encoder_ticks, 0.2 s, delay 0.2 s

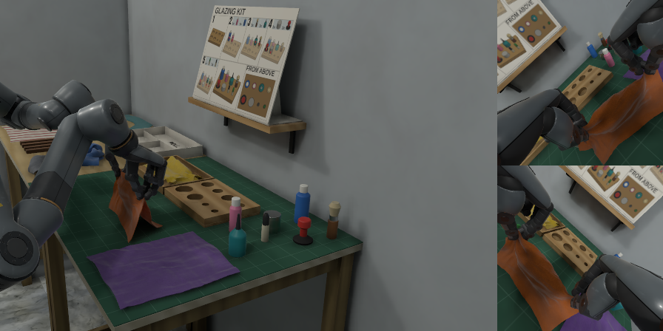R joints 1 40 -30 143 12 -88 42, 436 -151 116, 0 1 -100, 99 15 0, 0, tips 17 33 123, 24 48 124, 6 44 123, -14 43 56. L joints 36 42 -63 135 16 -92 72, 441 18 117, 0 1 -100, -98 19 0, 0, tips 16 -36 124, 24 -52 125, 6 -51 126, -14 -43 56. Torso joints 650. Base. Camera 49 -1109 531, 55 77 -32, 82 -57 5
2058,2498,1705,3673,2187,1049,2522,0,17,33,123,24,48,124,6,44,123,-14,43,56,2456,2527,1332,3581,2229,1000,2865,0,16,-36,124,24,-52,125,6,-51,126,-14,-43,56,650,0,0,2048

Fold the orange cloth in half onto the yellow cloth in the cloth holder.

2140,2486,1755,3667,2278,977,2498,0,22,72,103,22,27,113,6,29,112,-13,43,56,2514,2515,1389,3575,2318,962,2842,0,22,-77,102,22,-31,114,6,-28,112,-13,-43,56,650,0,0,2048
